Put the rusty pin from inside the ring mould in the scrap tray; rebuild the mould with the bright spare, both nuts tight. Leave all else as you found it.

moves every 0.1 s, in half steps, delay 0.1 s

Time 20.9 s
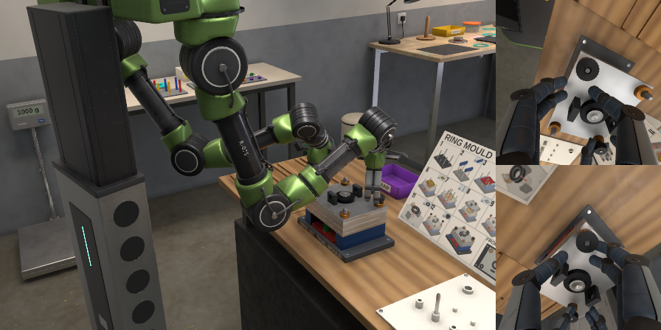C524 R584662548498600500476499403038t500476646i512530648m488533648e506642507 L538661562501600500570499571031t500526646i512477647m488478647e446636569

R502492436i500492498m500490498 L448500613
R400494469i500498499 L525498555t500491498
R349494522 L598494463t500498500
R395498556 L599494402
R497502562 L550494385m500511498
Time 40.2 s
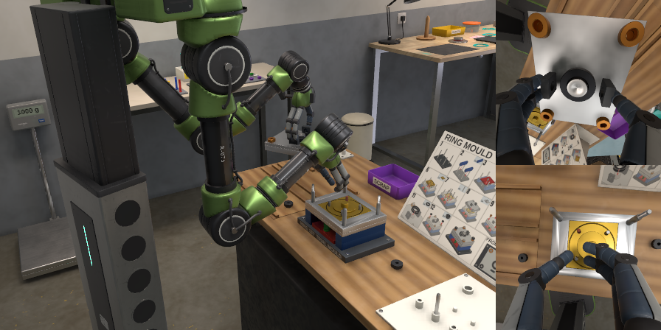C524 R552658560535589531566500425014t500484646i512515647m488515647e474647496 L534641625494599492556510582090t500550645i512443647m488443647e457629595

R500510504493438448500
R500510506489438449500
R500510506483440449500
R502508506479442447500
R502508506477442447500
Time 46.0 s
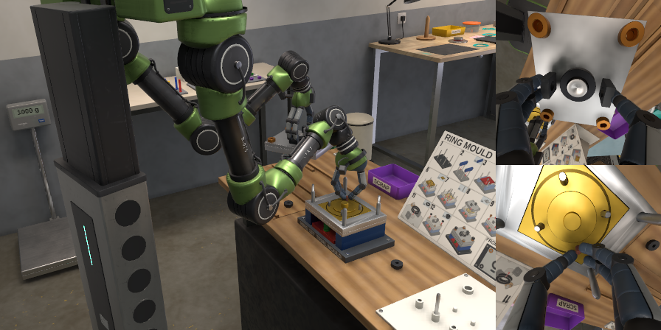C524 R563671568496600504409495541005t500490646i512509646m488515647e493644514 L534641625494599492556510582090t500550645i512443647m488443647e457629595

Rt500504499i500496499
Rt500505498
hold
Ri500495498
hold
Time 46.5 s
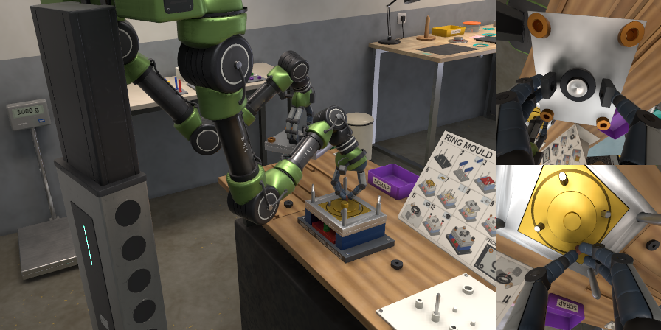C524 R563671568496600504409495541003t500492645i512510646m488515647e493644514 L534641625494599492556510582090t500550645i512443647m488443647e457629595

R498494498
R498490498
R498482498
R496472498
R496458498
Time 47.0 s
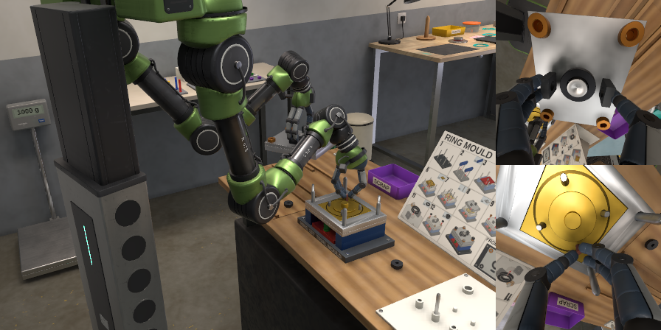C524 R563669568496600504409495541003t500491645i512509646m488515647e493644514 L534641625494599492556510582090t500550645i512443647m488443647e457629595

R496442498
R496430500
R498424500
R496436498498500500500
R496460498
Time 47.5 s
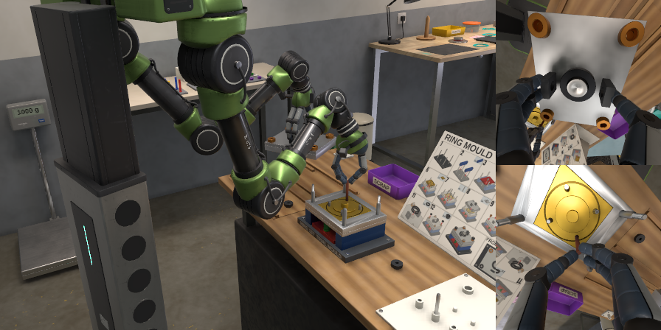C524 R563657568496600504409495541003t500492645i512509646m488515647e496643518 L534641625494599492556510582090t500550645i512443647m488443647e457629595

hold
hold
hold
hold
R513486511506504496500
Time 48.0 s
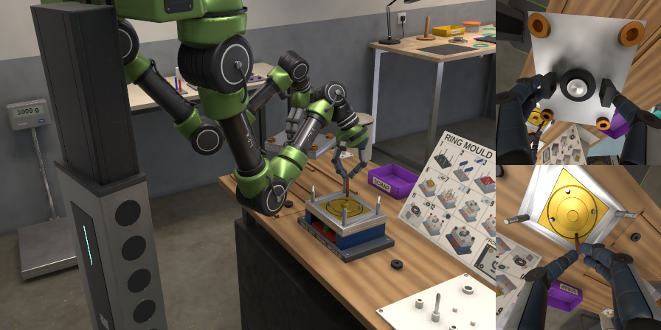C524 R563654568496600504409495541003t500492645i512509646m488515647e498642520 L534641625494599492556510582090t500550645i512443647m488443647e457629595

R530476530514510491500
R557478559523518485500
R577488582533524482500
R592498599541526480500
R598506605545528480500
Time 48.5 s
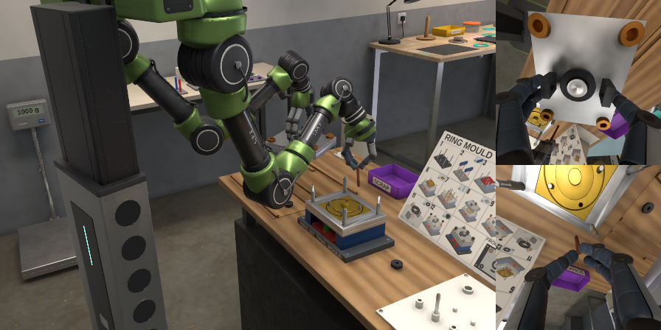C524 R577651582507598521414496552003t500492645i512509646m488515647e504638525 L534641625494599492556510582090t500550645i512443647m488443647e457629595

R598514607547530479500
R598522609549530481500
R596528609549528483500
R594532611549526483500
R592540609549524485500
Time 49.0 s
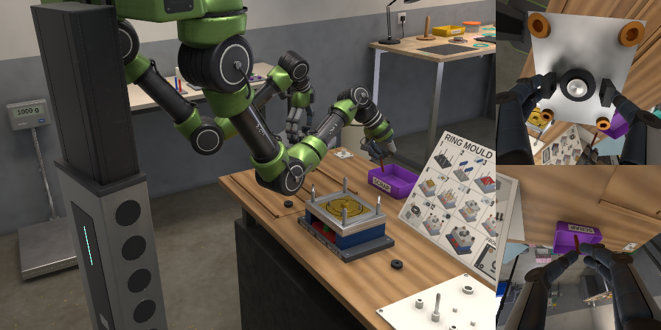C524 R600656606527583548426486566003t500492645i512509646m488515647e512633532 L534641625494599492556510582090t500550645i512443647m488443647e457629595

R588548603549522487500
R571556584542518492500
R550556563532512494500
R526540535520508495500
hold
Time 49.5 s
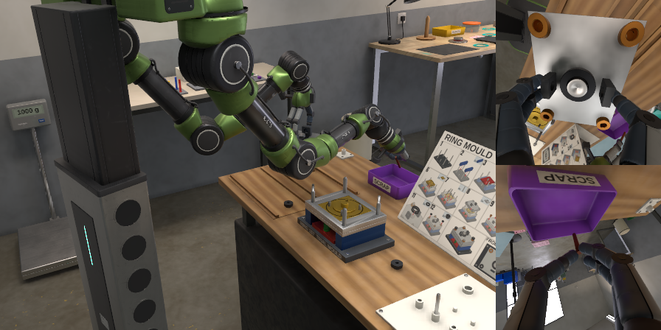C524 R616668624539566565433472569003t500492645i512509646m488515647e519625539 L534641625494599492556510582090t500550645i512443647m488443647e457629595

hold
R496498498502500500500
R496498498
hold
hold
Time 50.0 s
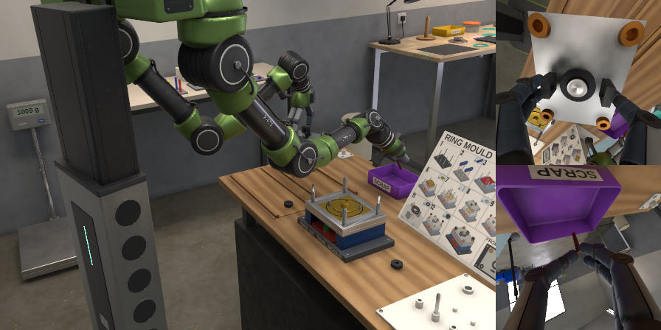C524 R616668624539564566433471568003t500492645i512509646m488515647e519625539 L534641625494599492556510582090t500550645i512443647m488443647e457629595

R494516498494486496500
R492538500486474493500
R492556498485472491500
R494558498490480493500
R494542496494488496500
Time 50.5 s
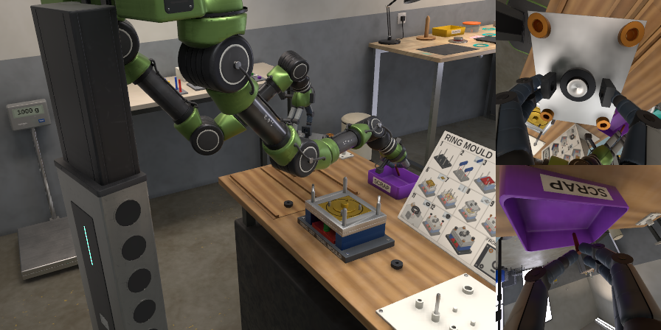C524 R615677625533568566423478560003t500492645i512509646m488515647e521625539 L534641625494599492556510582090t500550645i512443647m488443647e457629595

hold
hold
R496496498
hold
hold
R498494498t500499500i500498499
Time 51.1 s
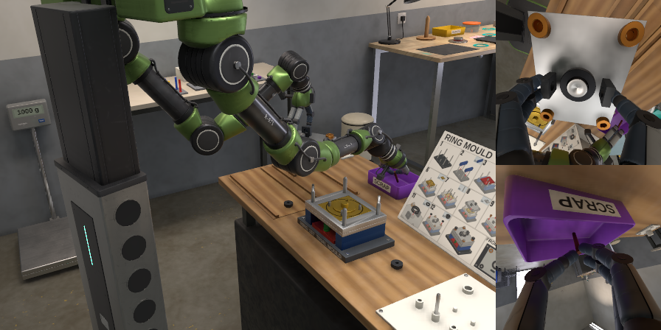C524 R615680625531569566422480559003t500492645i512509646m488515647e521624539 L534641625494599492556510582090t500550645i512443647m488443647e457629595

R498492498t500499500i500499500
Rt500499500i500502500m500502500
R496488496502502500500t500498500i500503500m500503500
R493464488506514506500t500497500i500505500m500505500
R489438479513526513500t500492500i500506500m500505500
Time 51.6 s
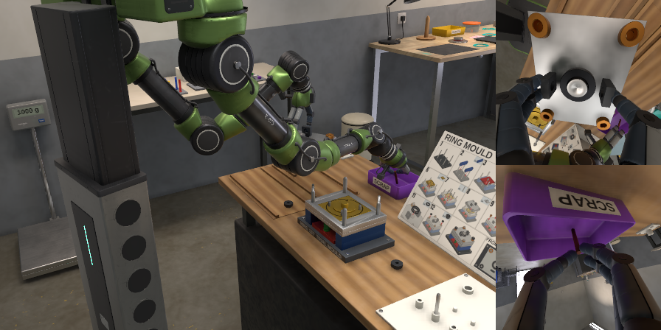C524 R615679625532568566422479559007t500489646i512511646m488516647e521625539 L534641625494599492556510582090t500550645i512443647m488443647e457629595

R486426463521544523500m500501500
R481430449528558533500t500495500m500498500
R481442437534566540500i500501501
R480452431539570546500
R482462425541570548500
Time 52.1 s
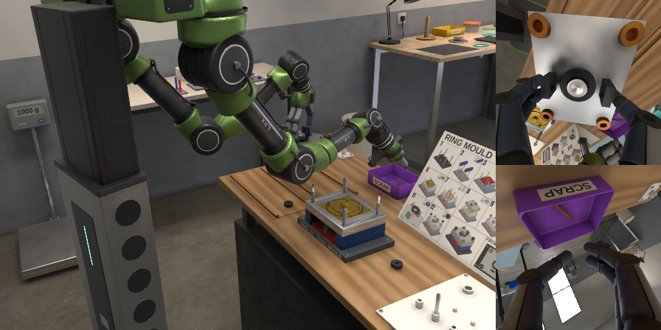C524 R613666617542564565450457575018t500482646i512517646m488518647e517629535 L534641625494599492556510582090t500550645i512443647m488443647e457629595

R482466421541568550500
R481470417543566550500
R481472415543566552500
R481478411545566552500
R483480409545566552500
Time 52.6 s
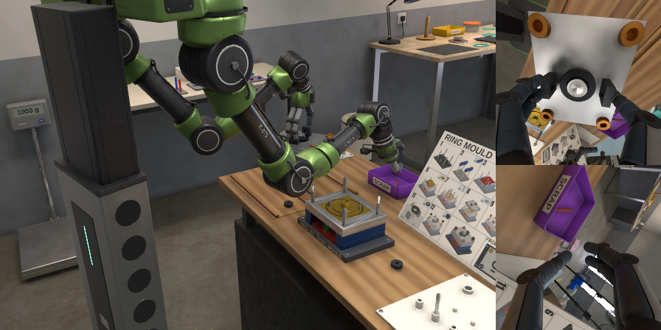C524 R609659598552561560516424563018t500482646i512517647m488517647e515634525 L534641625494599492556510582090t500550645i512443647m488443647e457629595

R483484405545564554500
R483484403545564554500
R483486401543564554500
R482488397543564554500
R484490395541564554500
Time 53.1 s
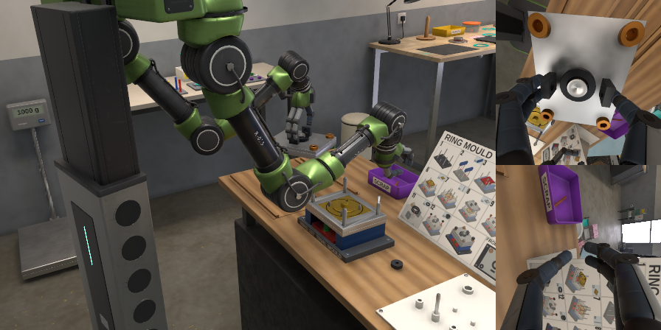C524 R606656578557562554567427515017t500482646i512517647m488517647e512638513 L534641625494599492556510582090t500550645i512443647m488443647e457629595

R484490393541564554500
R482492391539566554500
R484494387539566552500
R484496385537568552500
R484496383535568552500
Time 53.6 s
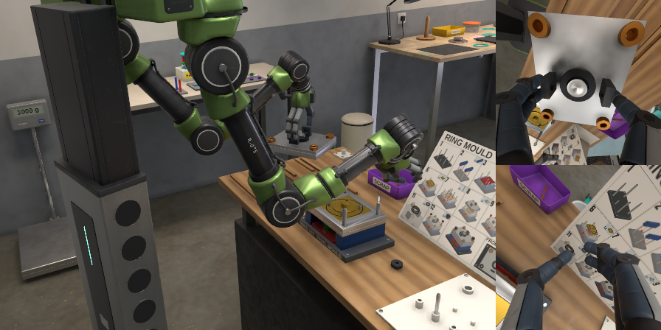C524 R603655554555570546582462458017t500482646i512516647m488517647e507642503 L534641625494599492556510582090t500550645i512443647m488443647e457629595

R483498381531570552500
R483500377529572553500
R483502375525574553500
R483504371523574551500
R485506369519576551500
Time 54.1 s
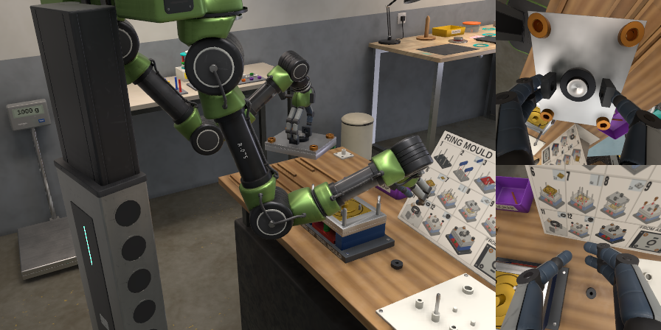C524 R599656527547581535553506415017t500482646i512516647m488517647e501644495 L534641625494599492556510582090t500550645i512443647m488443647e457629595

R485508367515576549500
R484512363511578549500
R484516361505580548500
R484518357501580548500
R486522357495580546500
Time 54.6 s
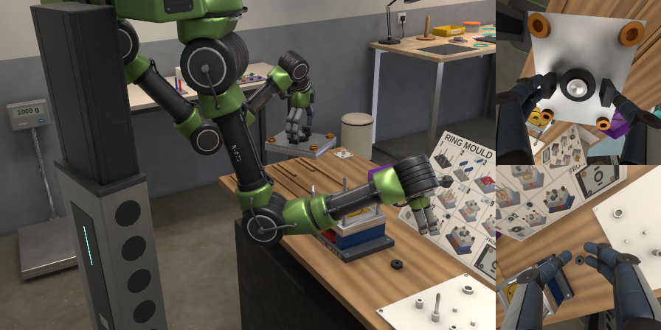C524 R596659497531593520492524403017t500482646i512516647m488517647e500644490 L534641625494599492556510582090t500550645i512443647m488443647e457629595

R486530355489580547500
R486538357484576545500
R487550377482564537500
R491554404483546527500
R493540444487526517500
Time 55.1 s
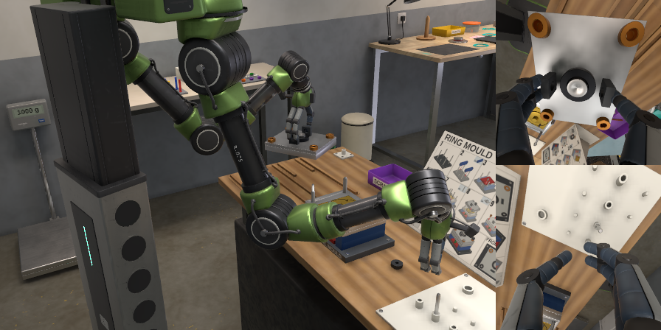C524 R593668467505600503437506423017t500482646i512516647m488517647e504642484 L534641625494599492556510582090t500550645i512443647m488443647e457629595

R495518474
hold
hold
hold
hold
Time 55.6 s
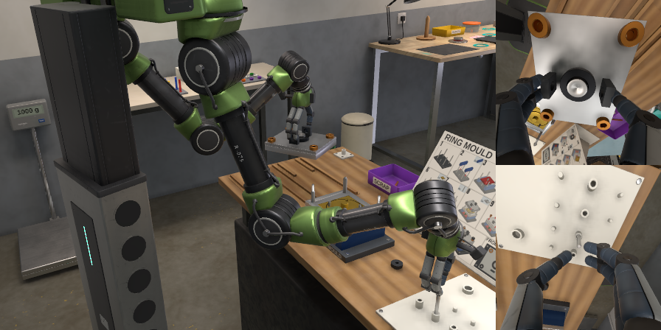C524 R592672462499600499431499428017t500482646i512516647m488517647e505642484 L534641625494599492556510582090t500550645i512443647m488443647e457629595

R496500496t500503499i500498499m500498499
R496504496t500506498i500495499m500496499
R496512496t500502499i500498499m500499499
R496520498t500504499i500497499m500497499
R496524498t500498501i500502501m500501501
